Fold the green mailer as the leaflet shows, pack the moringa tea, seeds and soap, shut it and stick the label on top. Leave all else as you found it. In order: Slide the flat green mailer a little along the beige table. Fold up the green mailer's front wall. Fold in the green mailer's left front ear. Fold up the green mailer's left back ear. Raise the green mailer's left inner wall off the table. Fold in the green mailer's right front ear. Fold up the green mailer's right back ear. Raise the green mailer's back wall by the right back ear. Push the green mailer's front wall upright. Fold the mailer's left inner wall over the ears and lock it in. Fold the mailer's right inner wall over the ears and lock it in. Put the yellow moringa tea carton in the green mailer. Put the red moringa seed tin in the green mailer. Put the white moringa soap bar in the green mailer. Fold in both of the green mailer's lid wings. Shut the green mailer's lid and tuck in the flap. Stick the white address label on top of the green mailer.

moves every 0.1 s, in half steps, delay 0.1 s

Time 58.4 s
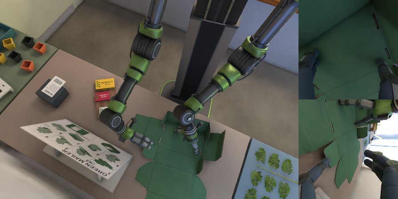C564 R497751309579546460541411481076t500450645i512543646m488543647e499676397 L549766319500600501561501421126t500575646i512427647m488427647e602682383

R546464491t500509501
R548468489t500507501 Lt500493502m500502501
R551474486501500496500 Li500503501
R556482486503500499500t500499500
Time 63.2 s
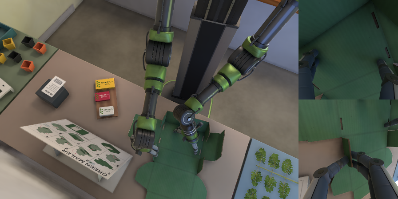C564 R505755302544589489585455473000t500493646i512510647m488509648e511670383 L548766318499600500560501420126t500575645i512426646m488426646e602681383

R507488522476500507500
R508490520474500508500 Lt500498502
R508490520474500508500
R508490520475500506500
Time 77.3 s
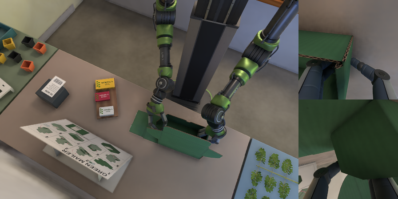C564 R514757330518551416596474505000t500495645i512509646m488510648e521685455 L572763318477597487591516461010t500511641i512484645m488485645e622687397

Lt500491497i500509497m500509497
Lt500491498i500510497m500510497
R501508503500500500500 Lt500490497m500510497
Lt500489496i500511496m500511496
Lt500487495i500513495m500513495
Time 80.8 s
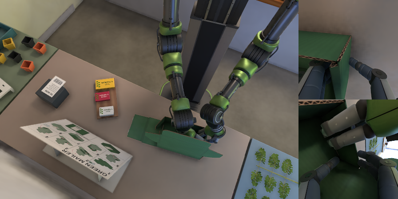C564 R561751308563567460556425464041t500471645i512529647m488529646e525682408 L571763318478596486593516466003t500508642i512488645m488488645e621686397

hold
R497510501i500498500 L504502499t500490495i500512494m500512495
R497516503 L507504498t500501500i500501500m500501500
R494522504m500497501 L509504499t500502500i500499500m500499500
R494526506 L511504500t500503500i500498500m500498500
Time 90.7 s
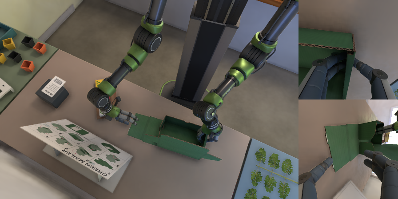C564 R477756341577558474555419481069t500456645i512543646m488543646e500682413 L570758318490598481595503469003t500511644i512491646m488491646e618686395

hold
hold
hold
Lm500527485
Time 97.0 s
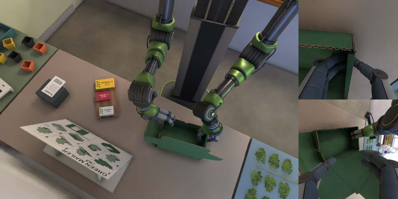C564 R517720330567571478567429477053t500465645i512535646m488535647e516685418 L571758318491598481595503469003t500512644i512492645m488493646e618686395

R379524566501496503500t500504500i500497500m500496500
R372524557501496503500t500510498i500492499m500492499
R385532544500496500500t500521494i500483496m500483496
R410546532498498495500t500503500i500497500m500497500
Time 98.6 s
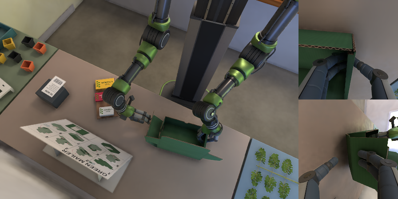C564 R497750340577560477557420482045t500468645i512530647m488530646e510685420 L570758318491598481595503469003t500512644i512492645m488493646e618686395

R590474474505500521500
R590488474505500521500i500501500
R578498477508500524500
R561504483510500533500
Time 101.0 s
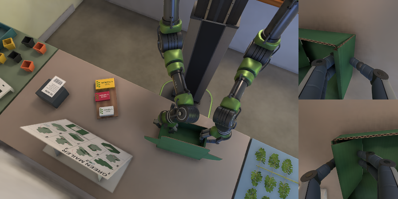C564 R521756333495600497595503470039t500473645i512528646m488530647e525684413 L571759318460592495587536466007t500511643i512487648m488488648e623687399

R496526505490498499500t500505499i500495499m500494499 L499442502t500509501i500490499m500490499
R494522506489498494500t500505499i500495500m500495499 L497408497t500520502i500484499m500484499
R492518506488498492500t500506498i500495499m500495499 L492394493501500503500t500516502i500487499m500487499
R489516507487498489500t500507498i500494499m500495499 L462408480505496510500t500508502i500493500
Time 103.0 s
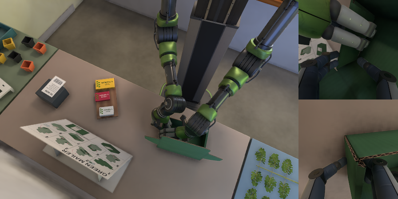C564 R518763334511596476595483474004t500491642i512512645m488512645e522686427 L521751320426567503567574497041t500529646i512471647m488471646e607682381

Rt500513495i500486494m500486494
R497502501t500507497i500493497m500493497 L504506501i500501499m500503500
R492502504t500500499i500499500m500501500 L506512500
R487504506t500498500i500501500m500502500 L511520500
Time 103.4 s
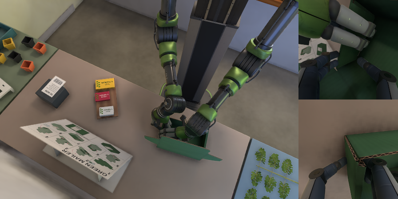C564 R518763334511596476595483474004t500491642i512512645m488512645e522686427 L521751320426567503567574497042t500529646i512471647m488470647e607682381

R487504506t500497500i500502500m500502500 L513524500i500503500m500505500
R488504504t500496501i500503500m500503500 L513528500i500506500
R490502503t500491501i500509500m500508500 L513530500i500509499m500509499
R490502503t500481502i500520500m500519500 L513530500i500512498m500512499
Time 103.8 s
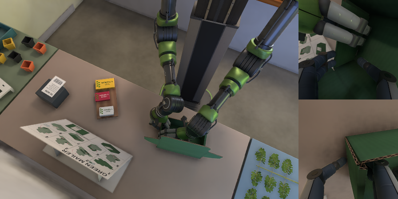C564 R516764335511596476595483474013t500487643i512516646m488517646e521686427 L522753319425566503566575497048t500529646i512463648m488464647e607682381

R490502503t500481502i500519500m500520500 L510530501i500515498m500515499
R491502501t500486502i500511501m500512501 L509528503i500518498m500518498
R491502501m500503500 Li500521497m500521497
R494502500t500496501m500499501 Li500524496m500523496
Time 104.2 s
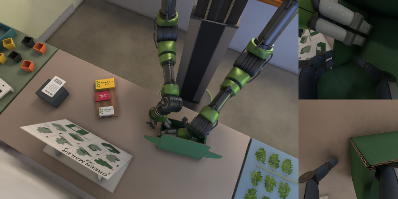C564 R515764335511596476595483475049t500468645i512534646m488535646e521686427 L522754319424564502564576497052t500529646i512460648m488461648e607682381

Li500526496m500525496
Rt500496501 Li500528495m500527495
Rt500495501 Li500530494m500529494
Li500531493m500531493
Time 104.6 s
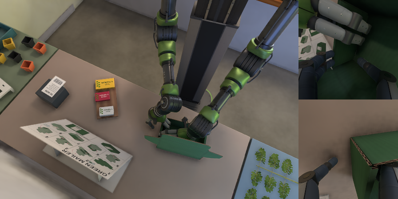C564 R514764335511596476595483475050t500467645i512534647m488534647e521686428 L522754319423564502564577497051t500529646i512461647m488462648e607682381

Rt500495501 Li500532493m500532493
Rt500494501 Li500532492m500532492
R498504499 Li500533492m500533492
Li500533491m500533491
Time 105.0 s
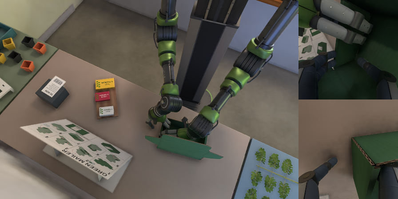C564 R514764335510596476595483475051t500466646i512534647m488534647e521686428 L522753318423564502564577496046t500529646i512466647m488466647e607682381

Rt500494500 Lm500533491
Li500532491m500533491
Li500532490m500533490
Li500532490m500533490
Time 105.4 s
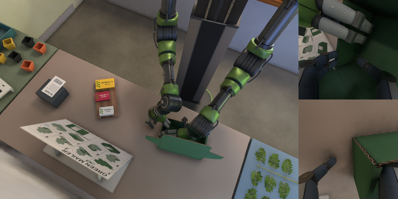C564 R514764335510596476595483475053t500464645i512534647m488534647e521686428 L522753318423563502563577496043t500529646i512469647m488468647e607682381

R501502498 L512536508i500532490m500533490
R505494498 Li500532490m500533489
R510480495 Lm500534489
R508448494t500499501 Li500532490
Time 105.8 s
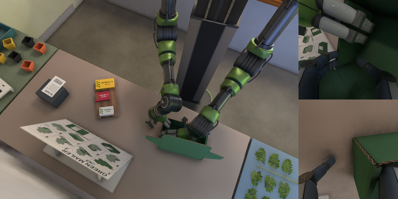C564 R514763336510597476595483475056t500461646i512534647m488534647e521686428 L522753318423563502563577496042t500529646i512471646m488470647e608682381

R506418496t500503500 Lm500534489
R501400496t500504500
R498402499
R483434505 Lm500534489
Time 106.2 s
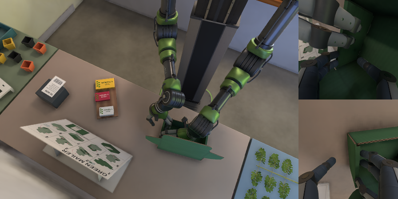C564 R515750335511596476595483475053t500464646i512534647m488534647e521687429 L522753318422563502563578496041t500529646i512472646m488471647e608682381

R473470512
R475494510 Lm500534488
Lm500534488
R494502500
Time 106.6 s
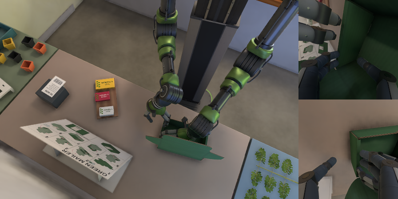C564 R512744337511596476595483475053t500464646i512534647m488534647e521687432 L522752318422563502563578496041t500529646i512472646m488471647e608682381

Lm500534488
Lm500535488
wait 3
R498504493
R496504492
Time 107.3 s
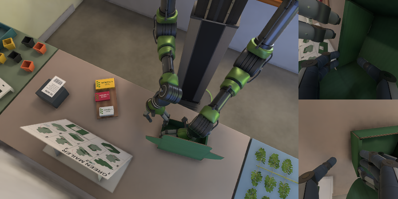C564 R511744337511596476595483475053t500464646i512534647m488534647e521687432 L522752318422563502563578496040t500529646i512473646m488471647e608682381

hold
Li500529490
hold
Lm500535487
hold
R495494502502500501500t500495500i500506500m500506500 L512532508t500498499i500513497m500516496
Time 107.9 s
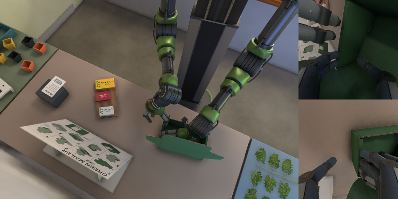C564 R511745337511596476595483475053t500464646i512534647m488534647e521687431 L522752318422563502563578496040t500529646i512473646m488471646e608682381

R478470515509500503500t500486500i500514500m500514500 L509508505t500493498i500508498m500509498
R456454533517500506500t500479500i500521500m500522500 L513482500i500506499m500506499
R431464556523500506500t500475499i500525499m500526499 L523454495t500496499i500507499m500507499
R413486578525500507500t500474499i500527499m500527499 L537436492498504493500
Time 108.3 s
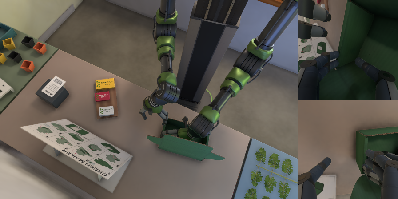C564 R507740340509598481596486474086t500448646i512551647m488551647e521687432 L523751318425566503566575498033t500523644i512474646m488474646e608683381

R404506591525500507500t500484500i500518499m500518499 L551430493487514493500t500498500i500504500m500503500
R401514595523498508500t500490500i500510500m500510500 L561434496479524495500t500496500i500504500m500504500
R399516594518492509500t500496500i500503500m500503500 L561438494474532495500t500502501i500499501m500499501
R400518592513486507500 L560444493472536494500t500504502m500499501
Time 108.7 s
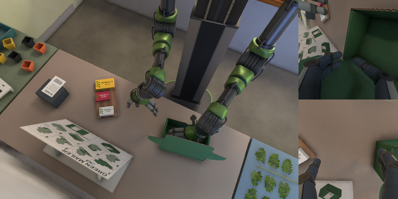C564 R490741354506600495596493473126t500426646i512574647m488574647e521687436 L531740317427569504568572486025t500521644i512479646m488478646e612684384

R398520591508482507500 L560446491473536493500
R398522591504478506500 L561448496471536492500m500499500
R397520593501476504500 L564450504471536492500
R399520594501474504500 L568456511470538494500
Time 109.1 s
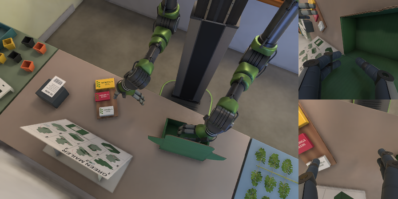C564 R473744369504600500599496483126t500425646i512574647m488574647e524686444 L541731315431572508565566461032t500525646i512476646m488476647e616685388

R399518596499474504500 L571460516472538494500
R397518593501474504500 L572464519472536494500
R397518593500474506500 L573468515472536494500
R396520591500474506500 L573470511470536494500
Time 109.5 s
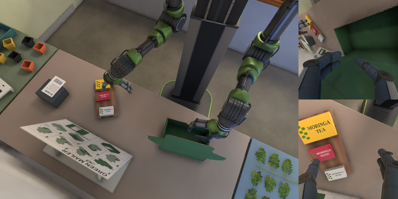C564 R456747385503600501600497498126t500425646i512574647m488574647e531686447 L553725318436576510556555438032t500525646i512476646m488476646e622686395

R397520593498474506500 L575472499471536492500
R405518583499476504500 L574474488471536492500
R435510560501484504500 L574478477473536493500
L573480473472536494500
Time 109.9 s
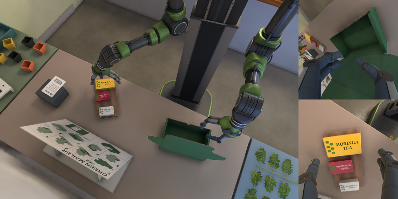C564 R440750399501600500599499512126t500425646i512574647m488574647e533686443 L565720317441580510543541420032t500525646i512476646m488476646e626687402

L571480468472536494500
L568480463470536494500
L560482451470538494500
L546484440471538492500
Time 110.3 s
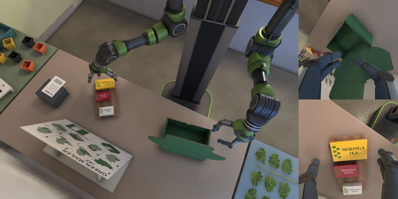C564 R437750402500600501599500514126t500425646i512574647m488574647e532686442 L577717311446584509526526407032t500525646i512476646m488476646e626687403

L528488432471536492500
L514490424471536492500
L506492422470536494500
L502492429472532494500
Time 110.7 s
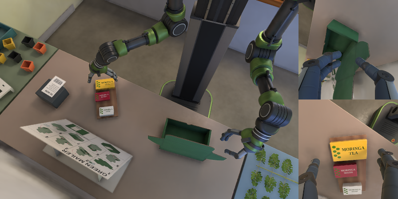C564 R437750402500600501599500514126t500425646i512574647m488574647e532686442 L581715299451587506505510401032t500525646i512476646m488476646e625687397

R501500503 L501494454482522498500
R501500503
L502498494
L502500501498500499500
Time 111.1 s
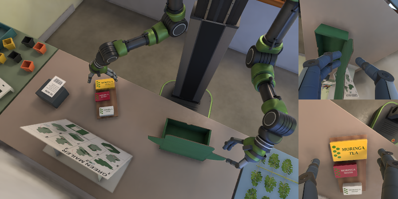C564 R437750402500600501599500514126t500425646i512574647m488574647e532686442 L581714291453588503493500400032t500525646i512476646m488476646e624686390

hold
hold
hold
hold
R501498503
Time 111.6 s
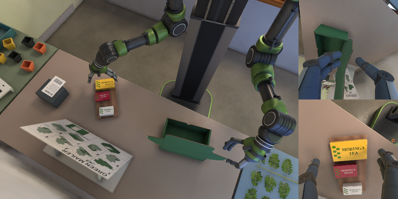C564 R437751402500600501599500514126t500425646i512574647m488574647e532686442 L582715291453588503493500400032t500525646i512476646m488476646e624686390

R502498505
hold
R502498505
hold
hold
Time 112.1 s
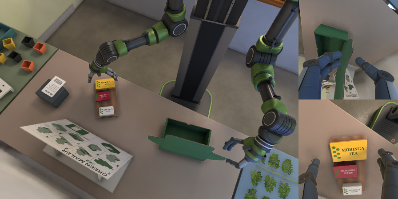C564 R437750402500600501599500514126t500425646i512574647m488574647e532686442 L582715291453588503493500400032t500525646i512476646m488476646e624686390

hold
R501526503t500505500i500495500m500495500
R502552505
R502564505t500504500i500496500m500496500
R503558503t500504500i500496500m500496500
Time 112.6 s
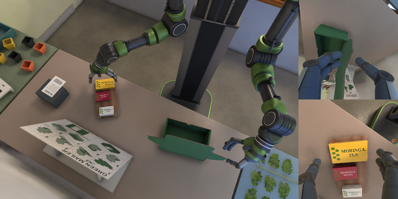C564 R437754402500600501599500514124t500429646i512570647m488570647e532686442 L582715291453588503493500400032t500525646i512476646m488476646e624686390

R501542503t500504500i500496500m500496500
R501528503t500504500i500496500m500496500
Rt500504500i500496500m500496500 L501498503
Rt500504500i500496500m500496500
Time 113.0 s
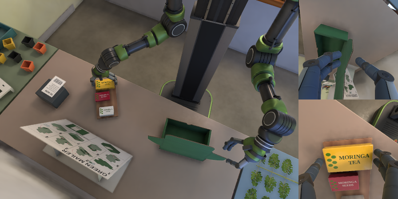C564 R437762403500600501599500514114t500434646i512565647m488565647e531686441 L581715291453588503493500400032t500525646i512476646m488476646e624686390

Rt500504499i500496499m500496499
Rt500503499i500496499m500497499
Rt500499500i500501500m500501500
Rt500503501i500498501m500498501
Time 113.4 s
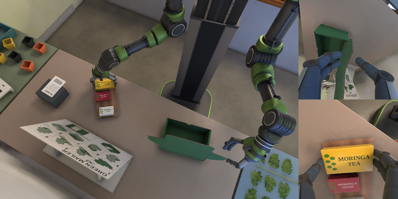C564 R437763403500600501599500514106t500437645i512560646m488560646e531686441 L582714291453588503493500400032t500525646i512476646m488476646e624686390

hold
R502498501t500505501i500496501m500496501
R502488501m500497500
R504472501i500497500
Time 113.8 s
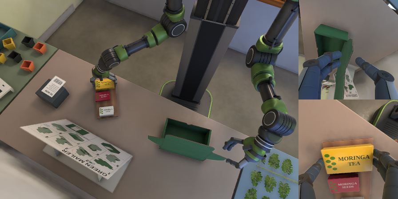C564 R437763403500600501599500514105t500438646i512560647m488560647e531686441 L582714291453588503493500400032t500525646i512476646m488476646e624686390

R516434497
R525408494
R525418494
hold
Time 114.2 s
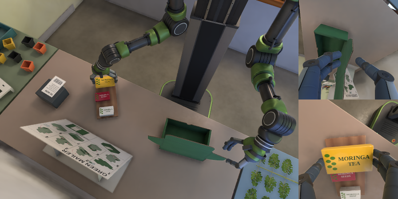C564 R440752402499600501599500514104t500438646i512560647m488560647e533686442 L581714291453588503493500400032t500525646i512476646m488476646e624686390

hold
hold
hold
hold
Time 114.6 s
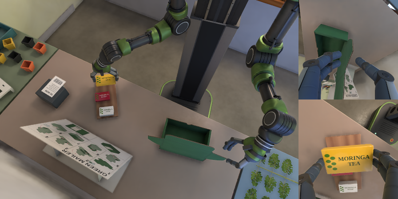C564 R441749401500600501599500514104t500438646i512560647m488560647e535685444 L582714291453588503493500400032t500525646i512476646m488476646e624686390

hold
R536492475498504499500
R572488447498508499500
R600484425500510500500
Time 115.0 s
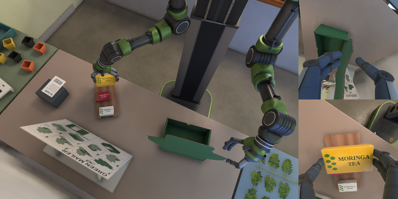C564 R444748399500600501599500513104t500438646i512560647m488560647e535685444 L581714291453588503493500400032t500525646i512476646m488476646e624686390

R609484419500512500500
R609484418500512500500
R610484416498512499500
R610484416498512499500
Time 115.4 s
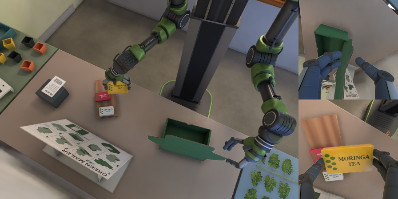C564 R461746386499600501600500507104t500438646i512560647m488560647e535684452 L582715291453588503493500400032t500525646i512476646m488476646e624686390

R610484416498512499500
R612484416501512498500
R612484416501512498500
R613482415499512497500
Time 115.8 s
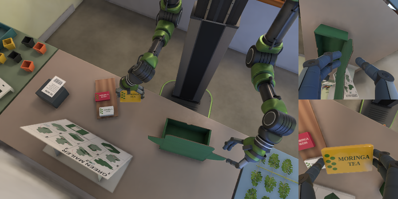C564 R480743371499600501600501500104t500439646i512560647m488560647e528685453 L581714291453588503493500400032t500525646i512476646m488476646e624686390

R613484415499512497500
R613484415499510497500
R613486415501510498500
R613490415501510498500
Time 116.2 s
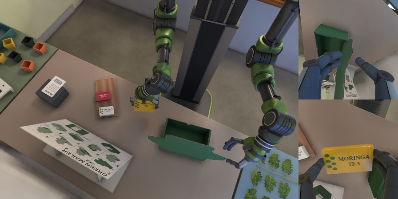C564 R498741357499600500600501493104t500439646i512560647m488560647e522686444 L582715291453588503493500400032t500525646i512476646m488476646e624686390

R613494415501512498500
R613496415501512498500
R613498415501512498500
R612498416499512497500
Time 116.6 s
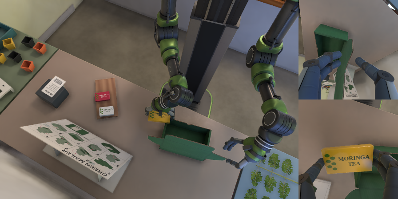C564 R517740342499600501599501487104t500439646i512560647m488560647e522686428 L582715291453588503493500400032t500525646i512476646m488476646e624686390

R612498416499512497500
R612498416499512497500
R609504419501510498500
R589534434500510500500
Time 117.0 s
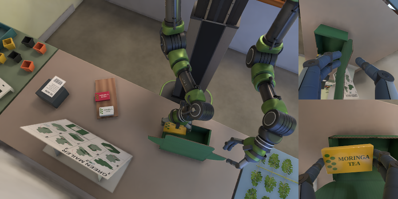C564 R535740328500600501598500480104t500439646i512560647m488560647e528683410 L582715291453588503493500400032t500525646i512476646m488476646e624686390

R568572452500510500500
R539606473498512499500
R517618489499512497500
R504602499
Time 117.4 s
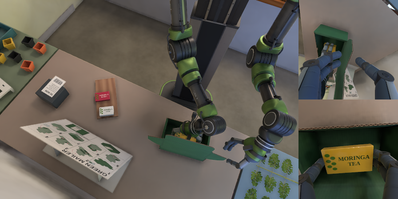C564 R546753319499600501597501474104t500439646i512560647m488560647e535676395 L582715291453588503493500400032t500525646i512476646m488476646e624686390

R499572504
R498538506
hold
R499504504
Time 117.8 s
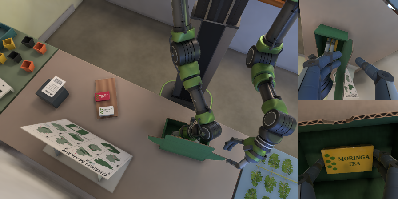C564 R547764319500600501596500471104t500439646i512560647m488560647e538672388 L582715291453588503493500400032t500525646i512476646m488476646e624686390

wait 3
Rt500501500i500498500m500498500
Rt500499500i500500501m500500501
Rt500499500i500502500m500502500
Rt500497500i500503500m500503500
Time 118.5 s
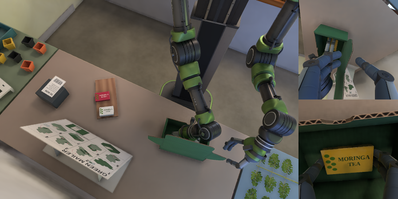C564 R547765319500600501596500471106t500438646i512560646m488560646e538672388 L582715291453588503493500400032t500525646i512476646m488476646e624686390

Rt500496500i500504500m500504500
Ri500505500m500505500
Rt500498500
Rt500499500
R497496501
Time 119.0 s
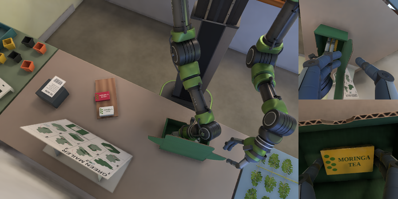C564 R547765319500600501596500471117t500433646i512567647m488567647e538672388 L582715291453588503493500400032t500525646i512476646m488476646e624686390

R497492501
R497468501499500497500
R499426504498500495500
R496390505498498495500
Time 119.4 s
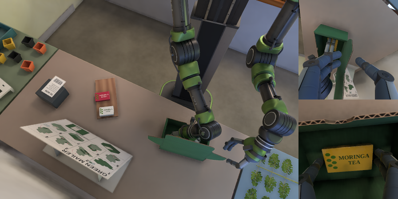C564 R546762319501600501596499471117t500433645i512567647m488567647e537672389 L582715291453588503493500400032t500525646i512476646m488476646e624686390

R490370509498494495500
R467384522499490497500
R435416541500488500500
R406452556502486501500
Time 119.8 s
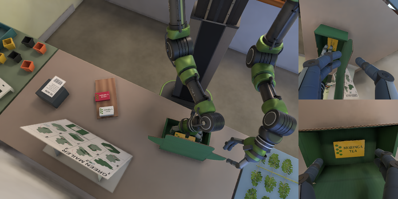C564 R544743321503600499597496475117t500433645i512567647m488567647e533678398 L582715291453588503493500400032t500525646i512476646m488476646e624686390

R388478567502486501500
R379492572501486503500
R379498572499488502500
R379498572499488502500
